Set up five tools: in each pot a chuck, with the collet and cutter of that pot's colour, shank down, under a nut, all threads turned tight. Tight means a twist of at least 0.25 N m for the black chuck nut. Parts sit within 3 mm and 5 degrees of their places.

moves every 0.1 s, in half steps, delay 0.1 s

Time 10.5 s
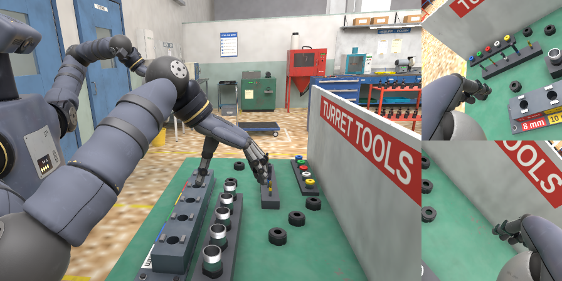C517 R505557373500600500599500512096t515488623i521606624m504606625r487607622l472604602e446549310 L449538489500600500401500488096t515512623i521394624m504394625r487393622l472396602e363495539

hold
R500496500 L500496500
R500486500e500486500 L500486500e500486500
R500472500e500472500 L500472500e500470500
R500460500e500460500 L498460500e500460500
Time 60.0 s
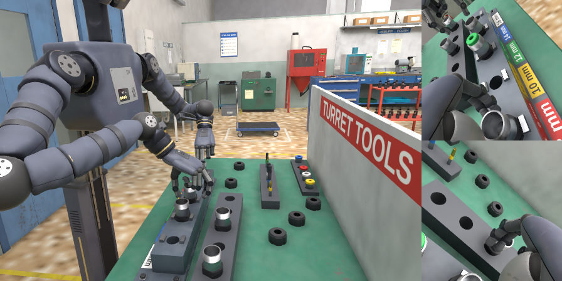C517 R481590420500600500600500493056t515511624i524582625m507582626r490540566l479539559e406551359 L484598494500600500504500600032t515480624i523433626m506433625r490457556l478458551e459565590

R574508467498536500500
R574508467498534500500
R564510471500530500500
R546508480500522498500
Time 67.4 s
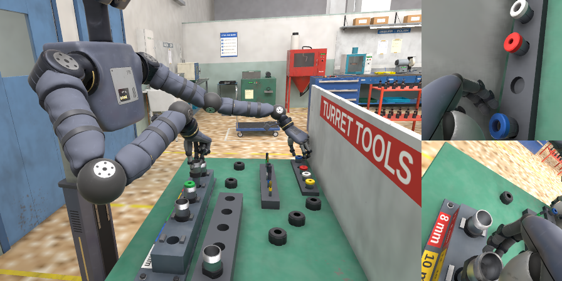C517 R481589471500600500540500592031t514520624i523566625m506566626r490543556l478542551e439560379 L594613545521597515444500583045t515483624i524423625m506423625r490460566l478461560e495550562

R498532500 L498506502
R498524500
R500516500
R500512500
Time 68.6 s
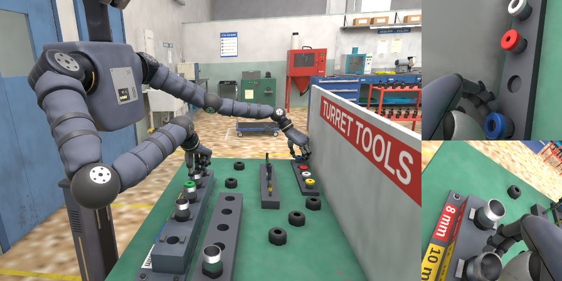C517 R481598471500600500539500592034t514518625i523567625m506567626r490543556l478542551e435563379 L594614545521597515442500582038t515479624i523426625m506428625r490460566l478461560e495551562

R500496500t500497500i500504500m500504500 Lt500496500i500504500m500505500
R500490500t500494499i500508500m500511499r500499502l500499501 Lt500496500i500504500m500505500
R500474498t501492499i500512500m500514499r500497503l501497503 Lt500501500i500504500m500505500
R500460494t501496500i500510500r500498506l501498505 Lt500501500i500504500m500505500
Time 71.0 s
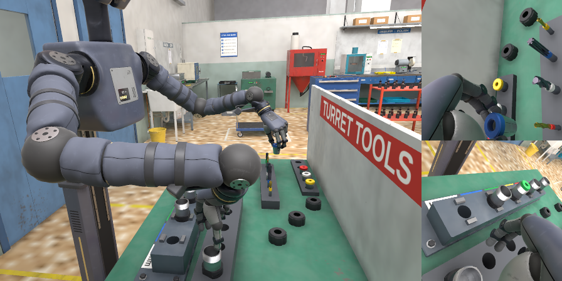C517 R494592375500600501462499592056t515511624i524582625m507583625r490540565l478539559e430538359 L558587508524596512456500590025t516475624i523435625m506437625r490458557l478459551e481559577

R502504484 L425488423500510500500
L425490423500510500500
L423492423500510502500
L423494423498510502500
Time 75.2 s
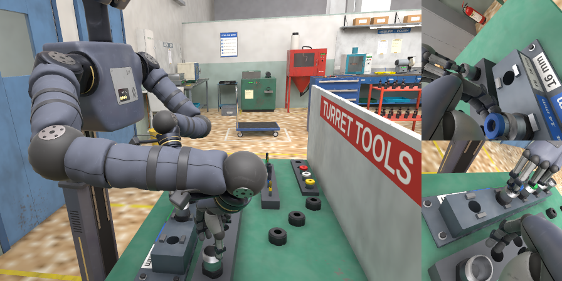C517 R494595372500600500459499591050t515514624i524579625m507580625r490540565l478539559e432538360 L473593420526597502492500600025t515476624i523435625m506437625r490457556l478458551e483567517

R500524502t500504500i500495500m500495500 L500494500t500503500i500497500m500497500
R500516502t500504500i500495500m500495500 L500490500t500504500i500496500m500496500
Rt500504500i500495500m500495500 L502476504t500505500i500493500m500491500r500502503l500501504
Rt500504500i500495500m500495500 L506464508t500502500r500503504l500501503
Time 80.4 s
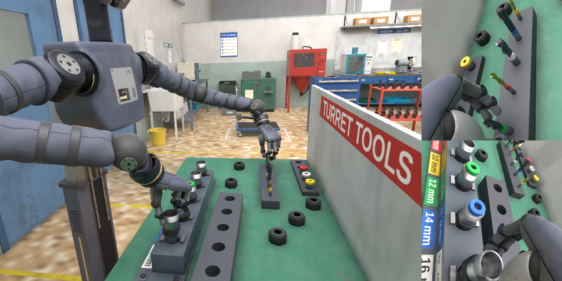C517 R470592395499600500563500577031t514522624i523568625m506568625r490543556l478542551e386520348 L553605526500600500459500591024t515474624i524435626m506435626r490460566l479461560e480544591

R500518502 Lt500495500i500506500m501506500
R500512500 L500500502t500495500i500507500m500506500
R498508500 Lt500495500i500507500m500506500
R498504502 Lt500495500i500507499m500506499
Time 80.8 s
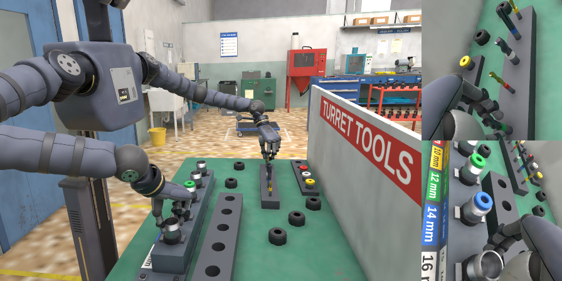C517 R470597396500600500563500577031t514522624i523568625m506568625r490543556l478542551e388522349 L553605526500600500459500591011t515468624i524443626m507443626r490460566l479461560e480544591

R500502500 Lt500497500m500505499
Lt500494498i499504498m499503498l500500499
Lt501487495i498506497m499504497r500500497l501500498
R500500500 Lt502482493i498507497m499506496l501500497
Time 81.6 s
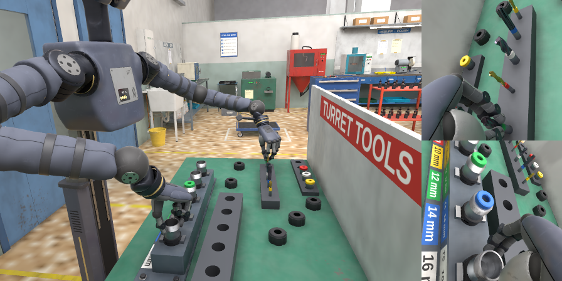C517 R470598396500600500563500577031t515522624i523568625m506568625r490543556l478542551e388523349 L553605526500600500459500591002t515463624i524448625m506446625r490460562l479461556e480544591

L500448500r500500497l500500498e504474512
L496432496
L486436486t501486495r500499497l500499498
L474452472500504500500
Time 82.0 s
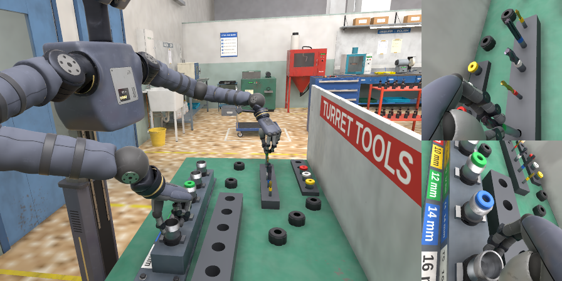C517 R470598396500600500563500577031t515522624i523568625m506568625r490543556l478542551e388522349 L553596526500600500459500591002t516464624i525448625m507446625r491460559l479461553e481540594

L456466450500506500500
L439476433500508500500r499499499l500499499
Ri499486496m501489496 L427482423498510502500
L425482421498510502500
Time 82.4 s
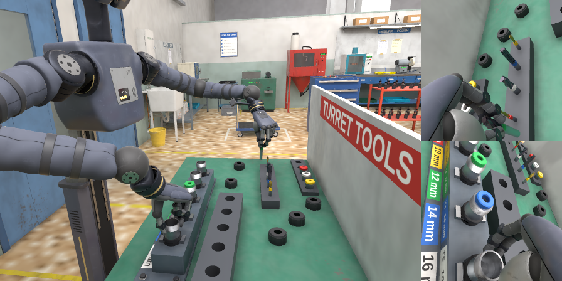C517 R470598396500600500563500577031t515522624i523568625m506568625r490543556l478542551e388523349 L544588516501600501462500593002t516464624i525448625m507446625r490459557l479460552e481538595

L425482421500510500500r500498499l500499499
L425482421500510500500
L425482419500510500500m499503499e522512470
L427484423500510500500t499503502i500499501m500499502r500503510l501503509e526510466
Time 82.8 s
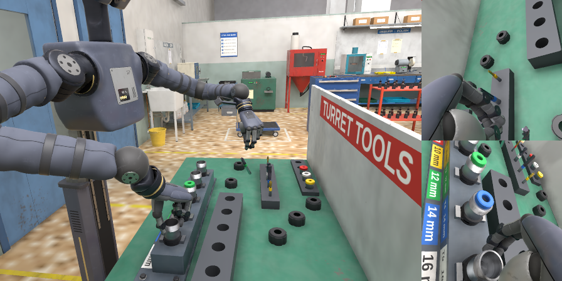C517 R470598396500600500563500577031t515522624i524568625m507568625r490543556l478542551e388523349 L528584499500600500469500595000t516458622i524451624m506451623r490457556l478458551e483540591

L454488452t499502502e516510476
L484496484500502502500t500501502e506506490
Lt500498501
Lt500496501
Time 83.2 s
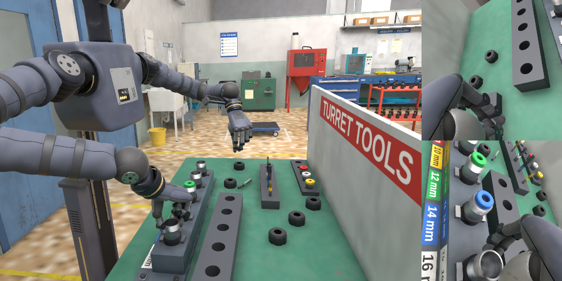C517 R470598396500600500563500577031t515522624i524568625m507568625r490543556l478542551e388523349 L518581488500600501473500596000t515460624i524449625m506450625r490460565l479461559e486542586

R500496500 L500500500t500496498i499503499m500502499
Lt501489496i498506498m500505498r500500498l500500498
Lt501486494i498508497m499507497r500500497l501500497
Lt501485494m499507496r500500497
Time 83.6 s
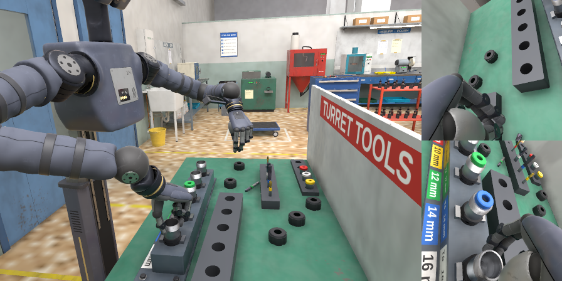C517 R470598396500600500563500577031t514522624i525568625m507568625r490543556l478542551e388523349 L518581488500600500474500596000t515458624i524450625m506450625r490460565l479461559e486542586

Li498507497r500500497l501499497
Lt501493497i499504498m500503498r500500497
Lt500496498i499501499m500501499l500500498
Lt500505501i502491503m499504496
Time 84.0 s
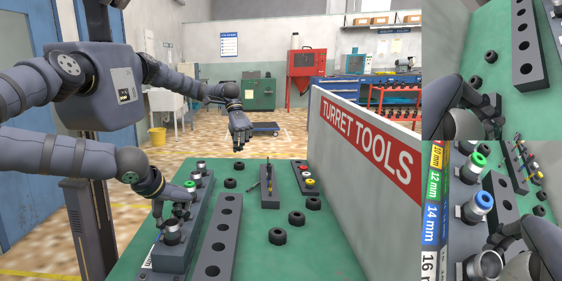C517 R470598396500600500563500577031t514522624i525568625m507568625r490543556l478542551e388523349 L518581488500600500474500596000t515457624i524450625m506451624r490460561l479460556e486542586

Lt500522504i502473505m498511481r500500501
Lt498542502i497460502m499511464r500500502l501500502
Lt498541500i491456496m500502458r500501503l500500503
Lt500533496m501495471r500500502l500500503
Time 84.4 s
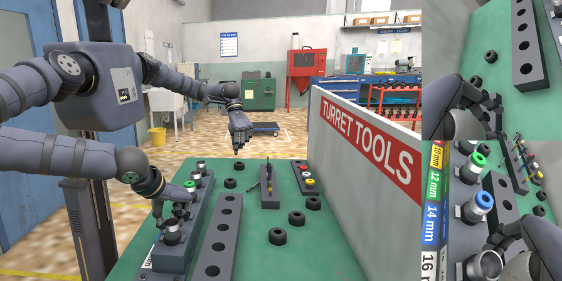C517 R470598396500600500563500577031t514522624i525568625m507568625r490543556l478542551e388523349 L518581488500600500474500596019t515478627i525425630m504462604r490460561l479461555e486542586

Lt501519496i494484495m502495487r500500502l500500503
Li497494498m501498496r500500502
Lr500500502
hold
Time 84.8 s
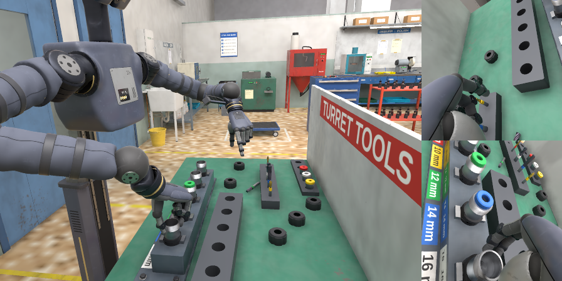C517 R470598396500600500563500577031t515522624i525568625m507568625r490543556l478542551e388523349 L518581488500600500474500596070t515511623i516395624m506457575r490461564l479461559e486542586

Lr500499501
R500500502t502517496i498491498m499492498 Lt500489502i499506502
R500498502t500504500i499498500m500498500 L502506500500496500500t500483502i499512502
Rt500499500i500501500m500501500 L506516500500488500500t500485501i500512501
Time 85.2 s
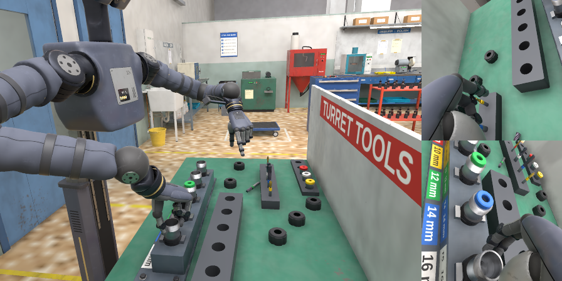C517 R470598396500600500563500577032t514521624i524568625m507568625r490543556l478542551e388523349 L518581488500600500473500596065t515507624i515397625m506456575r490460566l479461559e487542586

R498496500t500498500i500502500m501502500 L514530500500480500500t500489500i500512500
Rt500497500i500503500m500504500 L520542498500474500500t500490500i500510500
R500494500t500496500i500505500m500506500r500500501l500500501 L522550498500468500500t500487500i500512500
R500490500t500494500i500509500m500510500r500498504l501498503 L524554496500464500500t500488500i500512500
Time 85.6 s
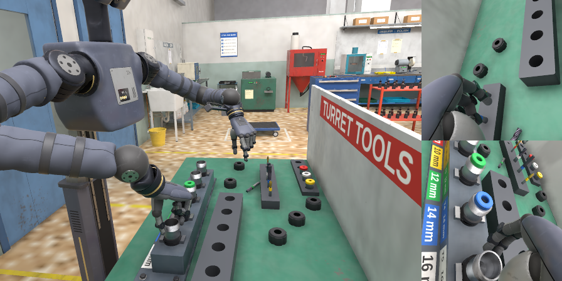C517 R470597396500600500563500577038t514518625i524571625m507572626r490543556l478542551e387522349 L521589488500600500458499591041t515490625i515413626m506456575r490460566l479461559e485545585

R500476500t501495500m500507500r500499503l501497504 L526556496500462498500t500491500i500511500
R502462498t501497500r500498506l501497504 L524554496500462498500t500500499i500502500
R510450490500498500500i499502500r500499505l500499505 L524552498500464500500t500503500i500501500
R524442478500494500500m499500500r500500504 L522552498500468500500t500501500i500502500
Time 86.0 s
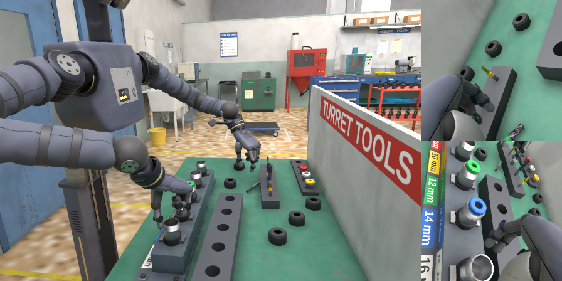C517 R470591395500600500563500577052t515513625i524579625m507580626r490541561l479539556e387520348 L527601487500600500435500576027t515482624i515423626m506457575r490460566l479461559e483553582

R540440464500490500500r500500502l500501503 L516552498500476498500t501493499i501509499m500500498r500500499l500500499
R552442454500488500500t500501500r500500502 L510550498500484498500t500495500i500504500m500500499r499500500l500500501
R556442450500488500500 L506540498t500494499i500505499l499500500
R554444454500490500500r500500502 L502528500t500501500i500499500m500500501r500500501l500500501
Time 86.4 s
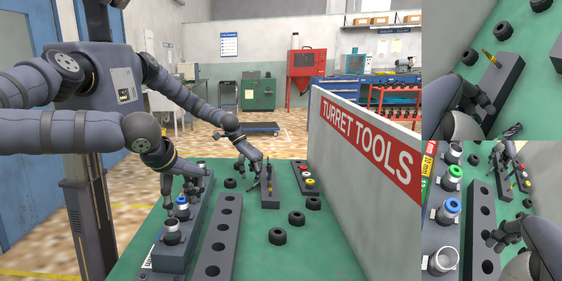C517 R479578387500600500557500582052t515513625i523580625m506580626r490540565l479539559e390521348 L530611487500600500423500564021t515478624i515428625m506457573r490460566l479461559e480559577

R548450460500490500500 L500514502t500501500i500499500
R538460466500492500500
R526472476500494500500
R514484486
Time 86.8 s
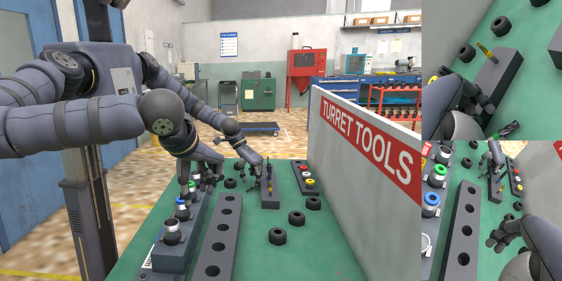C517 R489568379500600500552500586051t515513625i523580625m506580626r490540566l479539559e400526349 L530614487500600500423500564022t515478624i515428625m506457574r490460566l479461560e480561577

hold
hold
R500498500
hold
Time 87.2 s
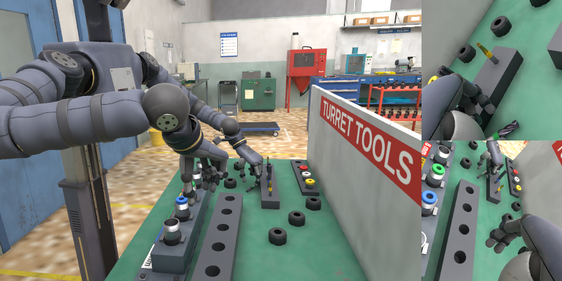C517 R490567378500600500551500586051t515513625i523580625m506580626r490541566l479539559e403526349 L530614487500600500423500564022t515479624i515428625m506457574r490460566l479461560e480561577

L500504498t500496500i500504500
L498516498500498500500
L496526496t500496500i500504500
L498530498500498500500t500496500i500504500
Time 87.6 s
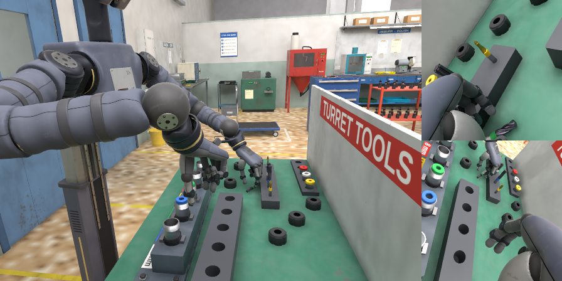C517 R490567378500600500551500586051t515513625i523580625m506580626r490541566l479539559e403526349 L530616487500600500423500564017t515475624i515431625m506457574r490460566l479461560e479562576

L500526500i500504500
L500518500t500497500i500504500
L500510500t500497500i500504500
Lt500497500i500504500
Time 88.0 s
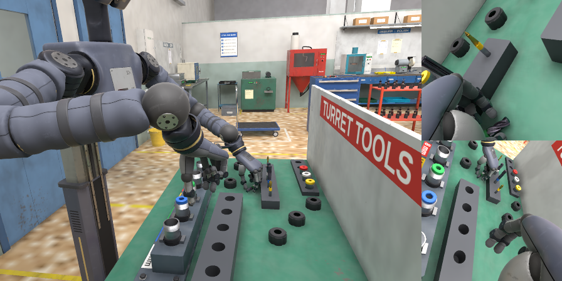C517 R490567378500600500551500586051t515513625i523580625m506580626r490541566l479539559e403526349 L530621486500600500422500563011t515472624i516435625m506457574r490460566l479461560e478564575

L498506500t500496500i500505500
Li500506500
Lt500496500i501506500
Lt500496500i501507500
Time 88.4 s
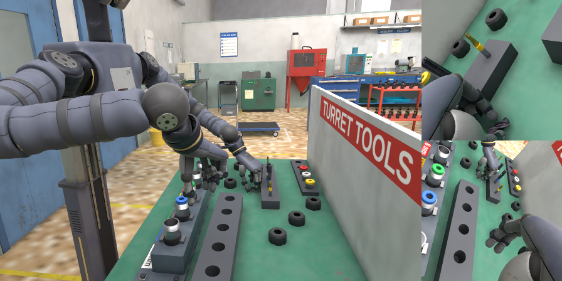C517 R490567378500600500551500586051t515513625i523580625m506580626r490541566l479539559e403526349 L530621486501600500422501563006t515468624i515438626m506457574r490460566l479461560e478564575

R500500502 Lt500496500i501508499
Lt500496500i501508499
Lt500499500i501505499
L498504504t500495498i501508497m500500499r500500499l500500499
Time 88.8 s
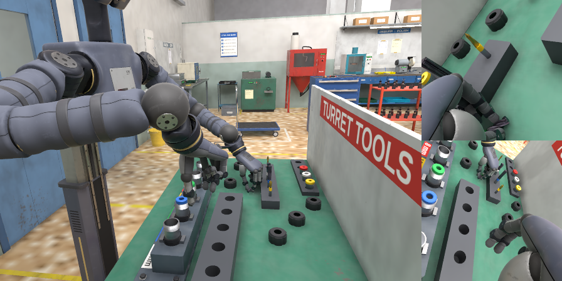C517 R490567378500600500551500586051t515513625i523580625m506580626r490541566l479539559e403526349 L530621486501600499422501563001t515466625i516442627m506457574r490460566l479461560e478564575

L496502504t501490497i502512496m500500497r500500497l500500497
L496502500t501488496i502513496l501500497
L496500496500498502500i502511496m500500497r500500497
L492500492500494500500t501487496i502512496m500500497r500500497l501499497
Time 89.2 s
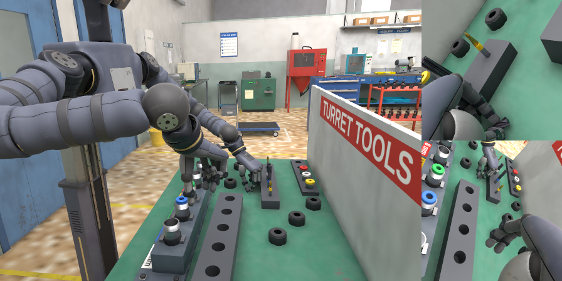C517 R490567378500600500551500586051t515513625i523580625m506580626r490541566l479539559e403526349 L530621486500600500422500563000t515465624i516444626m506457571r490460564l479461557e478564575

L490502488500490500500m500500497r500500497
L486502486500486500500m500500497r500500497
L484502484500484500500t502488496m500500497r500500497l500500498
L484502480500480500500e494518478
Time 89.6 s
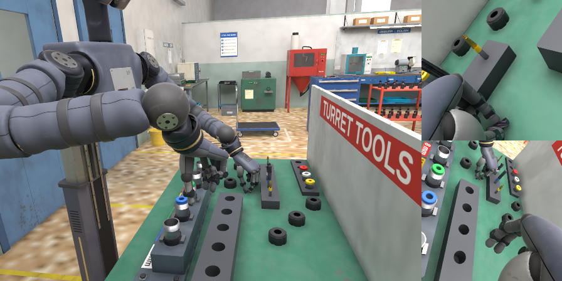C517 R490567378500600500551500586051t515513625i523580625m506580626r490541566l479539559e403526349 L527621483500600500417500556000t514465624i516444626m506456568r490460560l479460555e477566573

L482502480500476500500m500500497r500499497l500500498
L482502478500474500500
L482502478500472500500
L482502480500472502500t503488496m500499498r499499499l500499499
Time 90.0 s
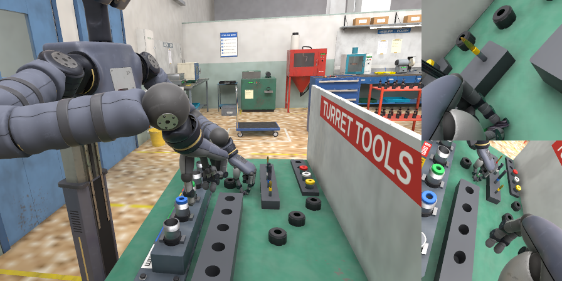C517 R490567378500600500551500586051t515513625i523580625m506580626r490541566l479539559e403526349 L524621479500600500409501541000t515465624i516444626m506456565r491459557l479460552e475571567

L484502484500476502500
L488502486502478500500
L490502488502482500500r500498499l500499499
L492502492500488500500
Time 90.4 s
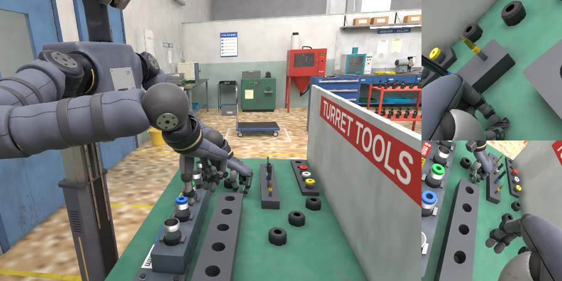C517 R490567378500600500551500586051t515513625i523580625m506580626r490541566l479539559e403526349 L520621476500600500403500524000t515465624i516444626m506455563r490458557l478459552e472576560

L496502496500494500500
R500500500 L498506498
hold
L498508500
